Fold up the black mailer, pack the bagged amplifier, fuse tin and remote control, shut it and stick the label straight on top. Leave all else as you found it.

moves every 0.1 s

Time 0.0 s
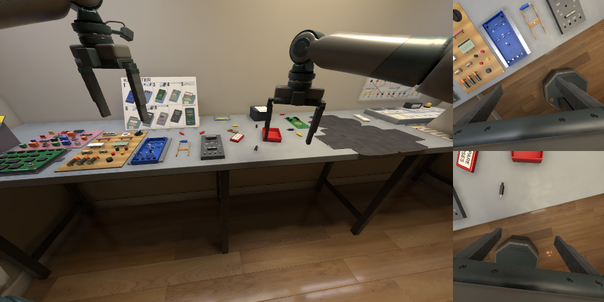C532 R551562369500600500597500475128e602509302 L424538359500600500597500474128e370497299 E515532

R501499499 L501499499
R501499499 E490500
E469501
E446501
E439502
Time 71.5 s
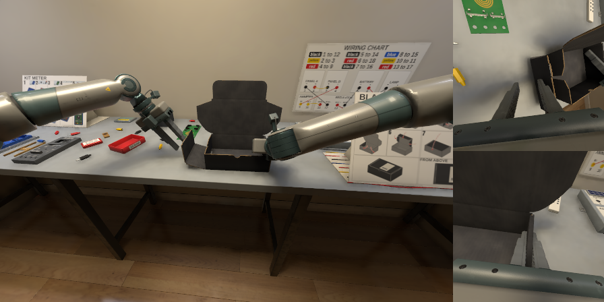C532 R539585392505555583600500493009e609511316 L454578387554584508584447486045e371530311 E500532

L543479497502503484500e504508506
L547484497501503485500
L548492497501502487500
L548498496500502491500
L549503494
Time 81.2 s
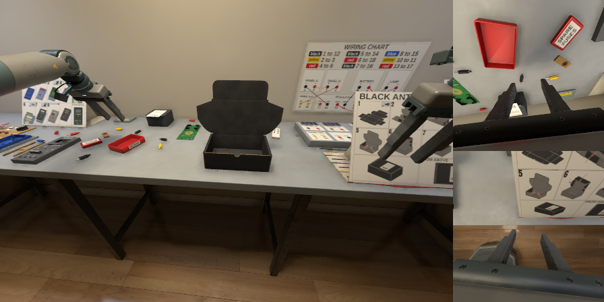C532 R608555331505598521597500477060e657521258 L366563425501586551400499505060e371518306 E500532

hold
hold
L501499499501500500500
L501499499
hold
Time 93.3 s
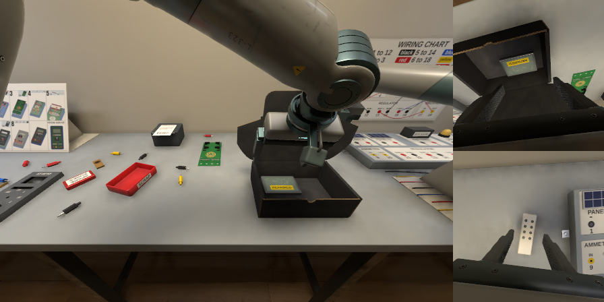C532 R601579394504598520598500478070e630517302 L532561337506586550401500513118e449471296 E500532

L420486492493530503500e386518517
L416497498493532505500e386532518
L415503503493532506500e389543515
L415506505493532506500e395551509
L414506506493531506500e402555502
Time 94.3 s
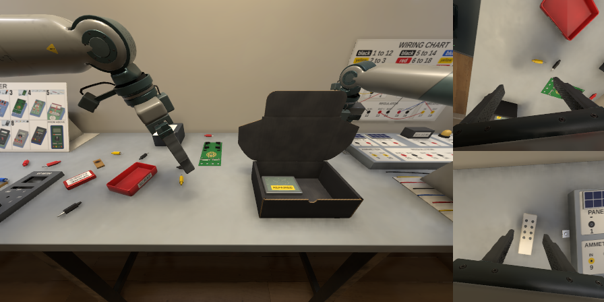C532 R601578394504598520598500478070e631517301 L464560339525595517450498587118e369506295 E500532

L411506505497533509500e458538478
L410506506499533510500e465533477
L410506506500533510500e470529477
L410506506500533510500e474526478
L410506507500533510500
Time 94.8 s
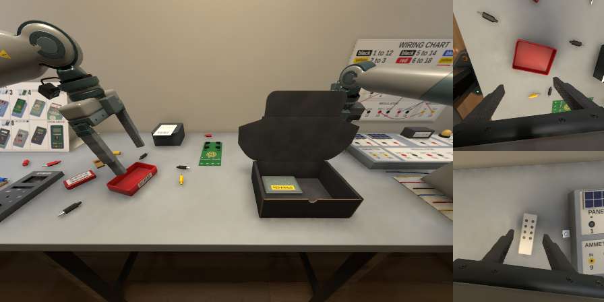C532 R601578394504598520598500478070e631517302 L427563342518598505496496600118e353520285 E500532

L410506507501533510500
L409506507501533511500
L409505507501533511500e486516483
L414511507501531510500
L423521507501528509500
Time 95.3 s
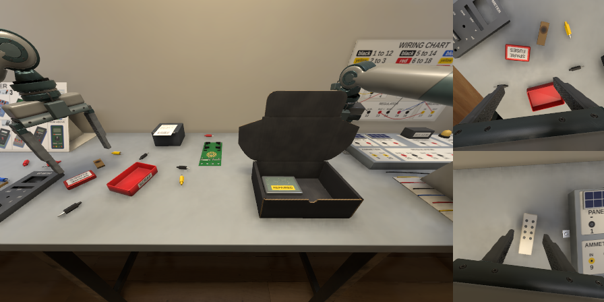C532 R601578394504598520598500478070e631517302 L390566345507600500543497590118e345529276 E500532

L442531505500521508500
L464537503500513506500
L484532502
L495520501
hold
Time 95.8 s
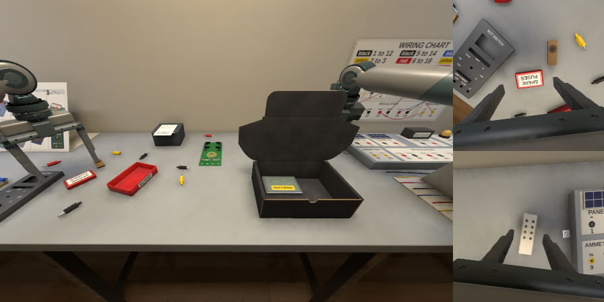C532 R602578394504598520598500478070e631517302 L374578346500600500560500580118e341537272 E500532

L500501499
hold
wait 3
L502498499
hold
hold
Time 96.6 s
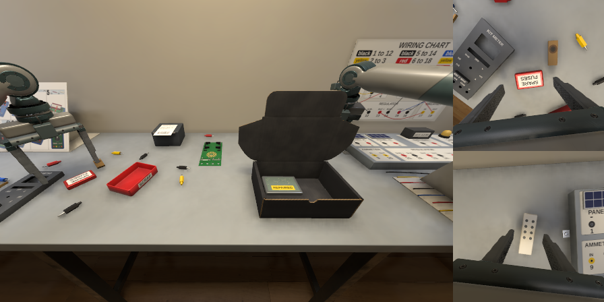C532 R601578394504598520598500478070e631517302 L374579346500600500560500580118e341537272 E500532

hold
hold
L499511501500500500490
L498522502
L498529502
L499527501e498507498
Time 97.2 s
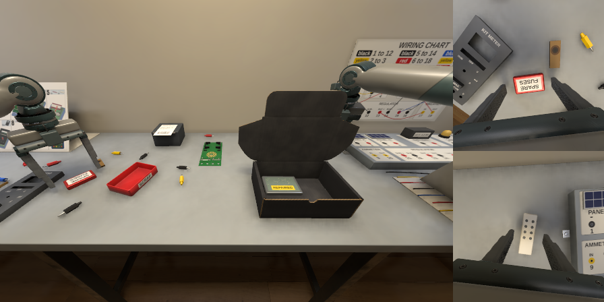C532 R602578394504598520598500478070e631517302 L374586347500600500559501580108e341539272 E500532

L500518500
hold
hold
hold
L500499499501500500466
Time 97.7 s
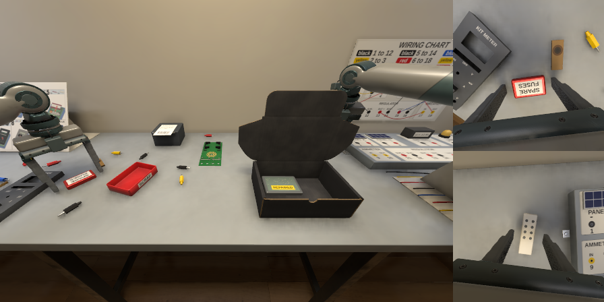C532 R601578394504598520598500478070e631517302 L374589347500600500560500580108e340540271 E500532

hold
hold
L501499499
L501496499
L501483499
L503467499
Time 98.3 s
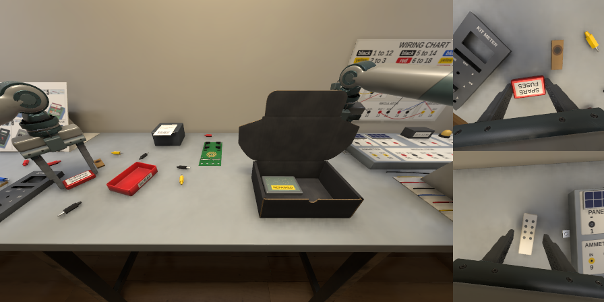C532 R602578394504598520598500478070e631517302 L374588347500600500559500580077e340540271 E500532

L514452497500502500500
L529447494500504500500
L550456491500508500500e515474520
L567470488499510500500e518474524
L578482486499512500500e521475528
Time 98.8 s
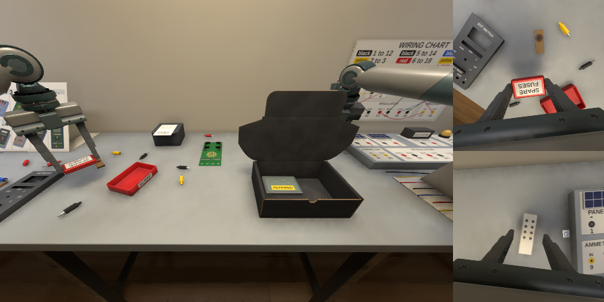C532 R602578394505598520598500478070e631517302 L387570345500600501565500576077e345531277 E500532

L584489485499513500500e524477532
L586492484500514500500e528477535
L586493484500514499500e533475537
L586493484500514499500e538474539
L587493484499514499500e543473541
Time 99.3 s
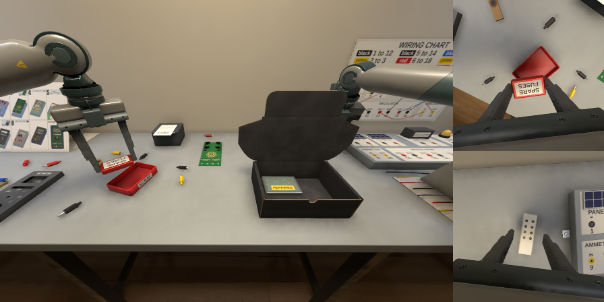C532 R601578394504598520598500478070e631517302 L422567339499600501579500562077e356520291 E500532

L587494484499514499500e549473542
L587494484500513499500e554474542
L587493484500513499500e559475540
L587493484500513499500e564476539
L587493485500514499500e568478536
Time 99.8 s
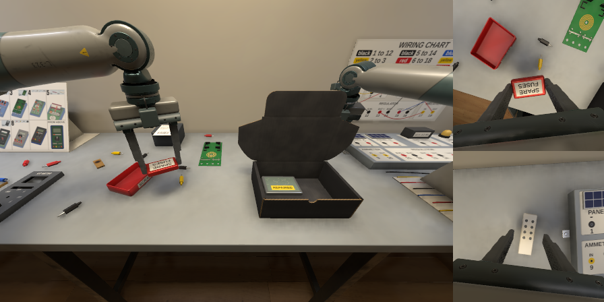C532 R601578394504598520598500478070e631517301 L458564333499600500589501546077e379508307 E500532

L587493485500514499500e572480533
L586493485500514499500e575483530
L586493484500513498500e577486526
L586493484500513499500e579488521
L586494484500513499500e581490516
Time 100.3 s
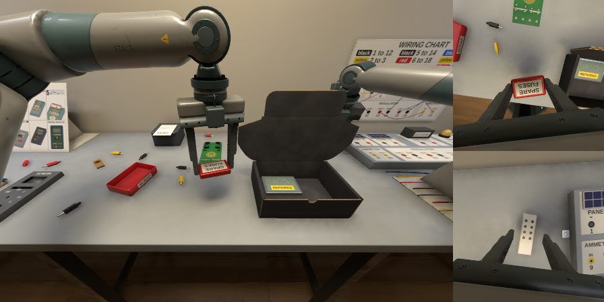C532 R601578394504598520598500478070e630517301 L494561327499600500596501527077e410500319 E500532

L586493485500514499500e583492512
L585494485500514499500e583496507
L583499487500514499500e581502505
L578507489500513499500e577508502
L564514493500511499500e563512502
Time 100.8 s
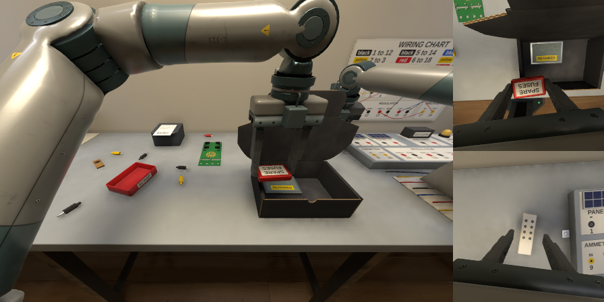C532 R601578394504598520598500478070e630517301 L529560322499600500600501508077e445498322 E500532

L547517496500508499500
L527513499501505499500
hold
hold
L500499500500500499500
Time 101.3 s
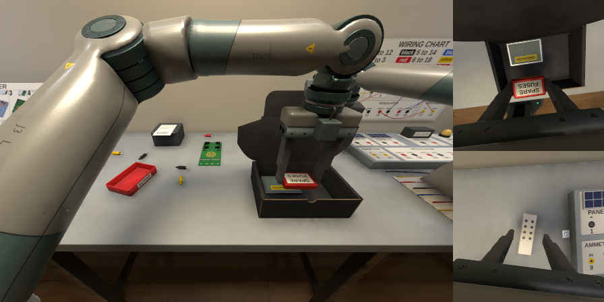C532 R601578394504598520598500478070e630517301 L542565321499600500600501500077e457501322 E500532

L499499500500500499500
hold
R499505499 L499507500
R499516500500501500500e500505503 L499521501
R499525501 L499537502
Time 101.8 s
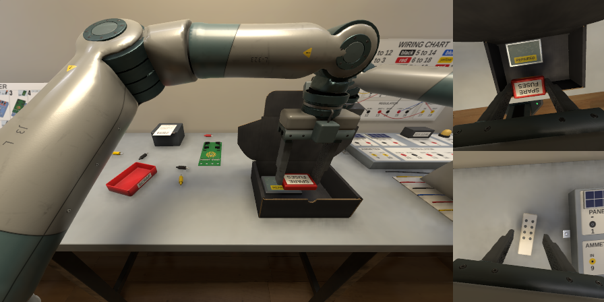C532 R601580394504598520598500478070e630517302 L542567322500600500600500500077e457503323 E500532

R500529501 L499549503
R500523500 L499550503
R499513499 L499544502
L499531501
L498518502
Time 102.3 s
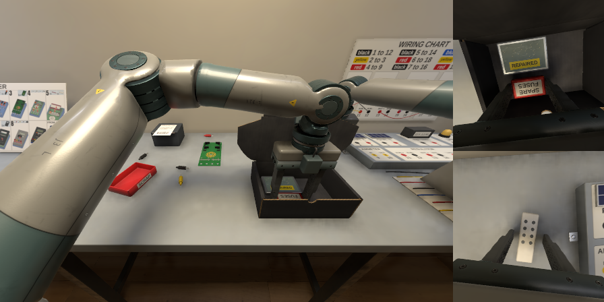C532 R601589395504598520597500477070e631521302 L542586323500600500600500500077e457512328 E500532

L499508502
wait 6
R499498499
hold
hold
R498498499500500500466 L499500499500500500507
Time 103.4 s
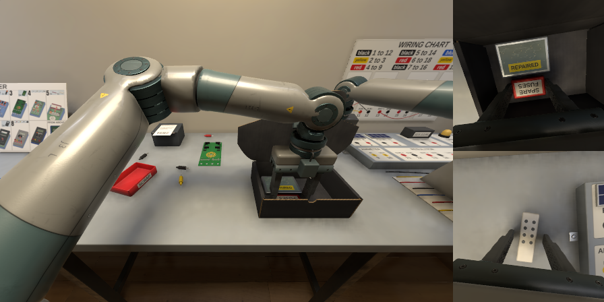C532 R601589395504598520597500477070e631521302 L542589324500600500600500500077e457514329 E500532

hold
hold
hold
R499490499 L499490499e501494497
R500475499 L499475499
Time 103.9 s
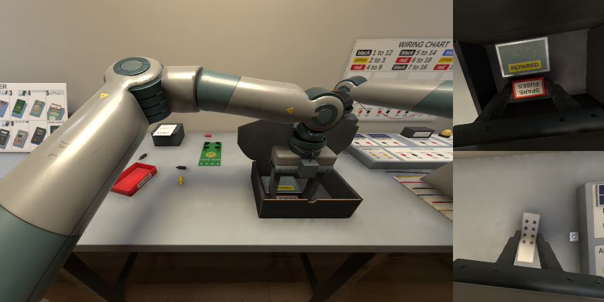C532 R601589395504598520597500477039e631520302 L542588324500600500600500500084e457514329 E500532

R501458493 L498456499
R504445484501499499500e501479486 L496441499500499500500
R510445468500498499500e511480474 L485436500501495500500
R517452450500497500500e524485460 L468439502501488501500
R521464435500496500500e535496449 L449448504502482501500
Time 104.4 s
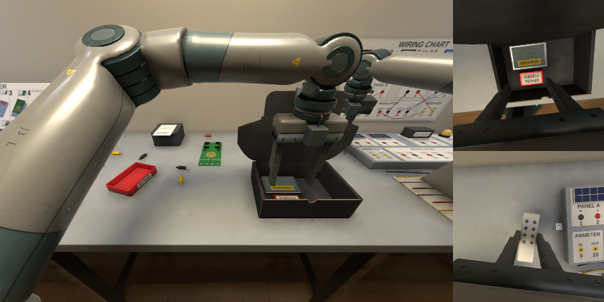C532 R604570386505598521598500479039e634513294 L538567324500600501600500505084e453502324 E500532

R522473425500496500500e541505442 L434457506502476501500
R518480420499495500500e541513440 L425466507503473501500
R512485417499495500500e537518443 L421470509503471501500
R504490416498495500500e533522446 L421474514502471502500
R496495415498495500500e529525450 L422477521502470502500
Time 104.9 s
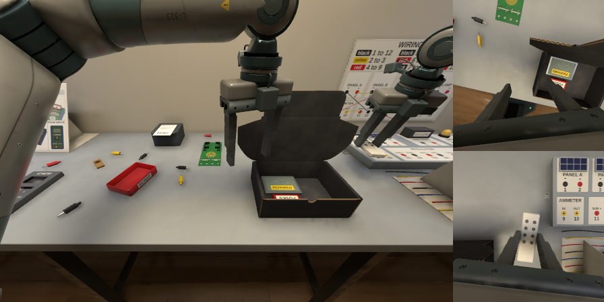C532 R611561354503597522599500486039e651518269 L509552328498600504591500542084e425492317 E500532

R481499420498495500500e521521461 L425481531502469502500
R463502429499494500500e512512474 L429485541502469503500
R444504449499494500500e499493494 L434490550502469503500
R429505474498494500500 L439495557502470503500
R421506495498495501500 L443498562502471503500e486508501
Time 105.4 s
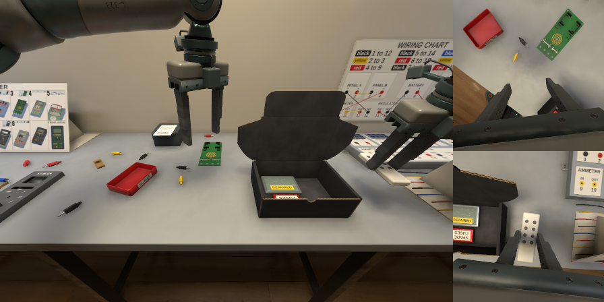C532 R596562329502597522600499493039e655520261 L480546346493600504564501577084e406492312 E500532

R417507508499495501500 L445499565502471504500e494508504
R425507511499495501500 L446500566502471504500e500509507
R438506510500496501500 L447499565502471504500e505511511
R457503507 L448500564502472504500e510513513
R475501504 L450500563503473504500e516513516
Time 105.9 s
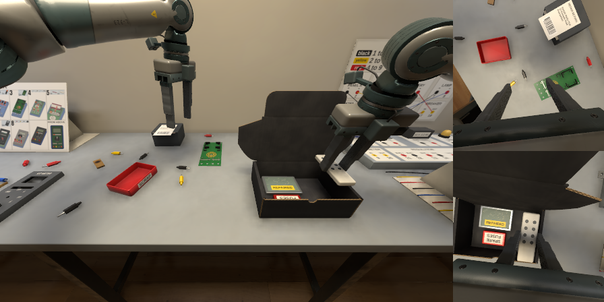C532 R569564332501598521600499499039e641504276 L458546372488599501527503596084e405496314 E500532

L455500556503476503500e520513517
L464500545502480503500
L475499531502486502500
hold
hold
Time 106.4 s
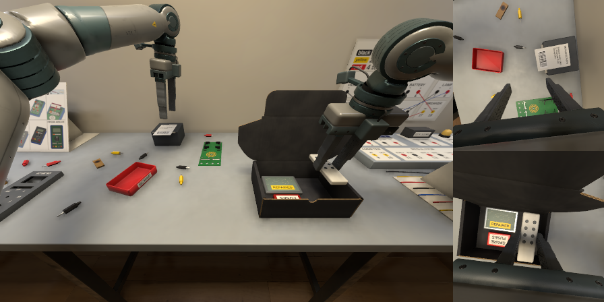C532 R566564333500598521600500500039e640503277 L443546390485599499500501600084e412500319 E500532

L499499501
hold
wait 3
L499500499
hold
hold
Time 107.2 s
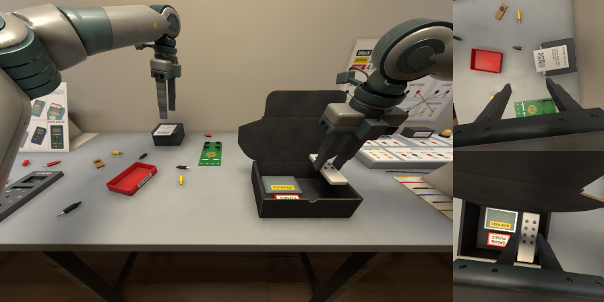C532 R566564333500598521600500500039e640503277 L443546390484599500500500600084e412500319 E500532

R499515499
R499532498
R499549498e506518511
R500554499e506520513
R499548499e505518512
